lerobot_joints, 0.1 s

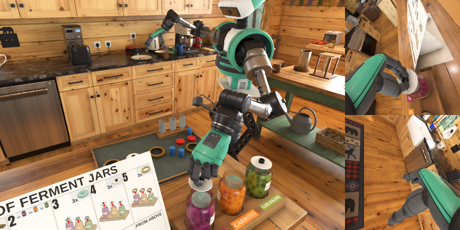R joints 93 64 -72 121 -110 89 -121, 432 -215 1273, 0 0 -100, 100 -7 0, 96, tips 15 -12 123, 21 106 124, 4 106 125, -13 107 122, -28 104 102. L joints -10 55 53 78 40 -79 4, 279 759 1127, 0 -1 -100, -68 -73 1, 9, tips 16 -34 125, 24 -58 125, 6 -59 125, -10 -43 56, -22 -42 51. Torso joints 420. Base. Camera 371 1212 1547, -3 -89 -46, -100 3 1
{"right_j1.pos": 93.1, "right_j2.pos": 64.1, "right_j3.pos": -72.4, "right_j4.pos": 121.3, "right_j5.pos": -109.9, "right_j6.pos": 88.9, "right_j7.pos": -121.3, "right_grip.pos": 100, "right_thumb_x.pos": 15.0, "right_thumb_y.pos": -12.1, "right_thumb_z.pos": 123.1, "right_index_x.pos": 21.1, "right_index_y.pos": 105.7, "right_index_z.pos": 124.2, "right_middle_x.pos": 4.0, "right_middle_y.pos": 106.3, "right_middle_z.pos": 125.3, "right_ring_x.pos": -12.5, "right_ring_y.pos": 106.7, "right_ring_z.pos": 121.6, "right_little_x.pos": -28.1, "right_little_y.pos": 104.4, "right_little_z.pos": 102.2, "left_j1.pos": -9.7, "left_j2.pos": 55.1, "left_j3.pos": 53.2, "left_j4.pos": 78.3, "left_j5.pos": 40.4, "left_j6.pos": -78.8, "left_j7.pos": 4.1, "left_grip.pos": 10, "left_thumb_x.pos": 15.6, "left_thumb_y.pos": -33.9, "left_thumb_z.pos": 124.6, "left_index_x.pos": 24.1, "left_index_y.pos": -57.5, "left_index_z.pos": 124.9, "left_middle_x.pos": 6.4, "left_middle_y.pos": -59.0, "left_middle_z.pos": 125.0, "left_ring_x.pos": -10.1, "left_ring_y.pos": -43.4, "left_ring_z.pos": 55.5, "left_little_x.pos": -21.9, "left_little_y.pos": -41.8, "left_little_z.pos": 50.8, "t1.pos": 420.2, "forward.pos": 0.0, "left.pos": 0.0, "turn_left.pos": 0.0}

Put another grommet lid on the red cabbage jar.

{"right_j1.pos": 93.1, "right_j2.pos": 64.2, "right_j3.pos": -72.4, "right_j4.pos": 121.3, "right_j5.pos": -109.9, "right_j6.pos": 88.9, "right_j7.pos": -121.3, "right_grip.pos": 100, "right_thumb_x.pos": 14.9, "right_thumb_y.pos": -12.0, "right_thumb_z.pos": 123.1, "right_index_x.pos": 21.1, "right_index_y.pos": 105.6, "right_index_z.pos": 124.3, "right_middle_x.pos": 3.9, "right_middle_y.pos": 106.3, "right_middle_z.pos": 125.3, "right_ring_x.pos": -12.6, "right_ring_y.pos": 106.7, "right_ring_z.pos": 121.6, "right_little_x.pos": -28.2, "right_little_y.pos": 104.3, "right_little_z.pos": 102.2, "left_j1.pos": -9.6, "left_j2.pos": 53.9, "left_j3.pos": 53.1, "left_j4.pos": 76.2, "left_j5.pos": 39.7, "left_j6.pos": -76.2, "left_j7.pos": 2.8, "left_grip.pos": 0, "left_thumb_x.pos": 16.5, "left_thumb_y.pos": -48.2, "left_thumb_z.pos": 120.4, "left_index_x.pos": 22.8, "left_index_y.pos": -52.3, "left_index_z.pos": 123.7, "left_middle_x.pos": 5.9, "left_middle_y.pos": -51.0, "left_middle_z.pos": 121.3, "left_ring_x.pos": -10.2, "left_ring_y.pos": -43.7, "left_ring_z.pos": 55.3, "left_little_x.pos": -21.5, "left_little_y.pos": -41.8, "left_little_z.pos": 50.8, "t1.pos": 420.2, "forward.pos": -0.1, "left.pos": -0.1, "turn_left.pos": 0.0}
